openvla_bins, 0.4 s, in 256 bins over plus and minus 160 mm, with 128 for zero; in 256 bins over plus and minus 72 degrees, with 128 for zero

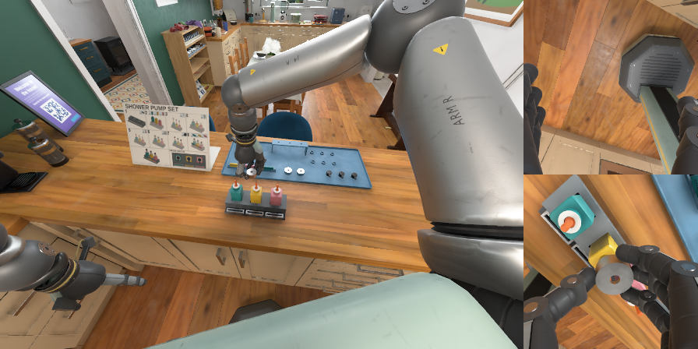R -41 -9 632, 3 62 78, 62 -63 47, 30, tips 0 -22 144, 23 14 144, 0 26 147, -23 16 145. L -405 305 465, 0 67 75, 98 -16 15, 126, tips 0 76 145, 23 -74 147, 0 -74 147, -23 -74 147. Base. Camera 1589, 0 -67 -75

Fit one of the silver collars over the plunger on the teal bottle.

102 142 124 128 109 107 31 128 128 128 128 128 128 128 128 128 128 129 128 128 128 128 128 128 128 255 128 128 128 128 128 128 128 128 128 128 128 128 128 128 128
